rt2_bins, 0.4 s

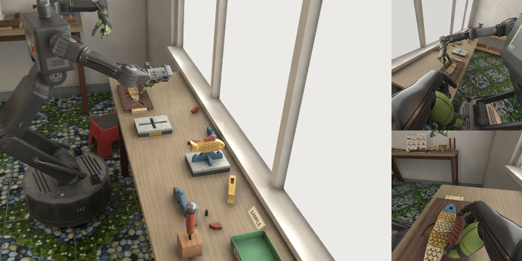R 452 -145 53, -55 23 -80, 36 93 2, 50, tips 15 4 124, 15 92 125, 6 45 63, -10 42 56, -22 42 51. L 366 258 250, -65 -28 -70, -39 92 -1, 43, tips 15 -7 124, 15 -87 125, 6 -43 74, -10 -40 66, -21 -39 59. Base. Camera -410 -2058 1105, 46 71 -54, 85 -52 4

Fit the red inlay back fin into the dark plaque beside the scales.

0 127 128 123 128 128 128 165 128 128 128 128 128 128 128 128 128 128 128 128 128 128 128 128 128 128 128 128 128 141 128 128 128 128 128 128 128 128 128 128 128 128 128 128 128 128 128 128
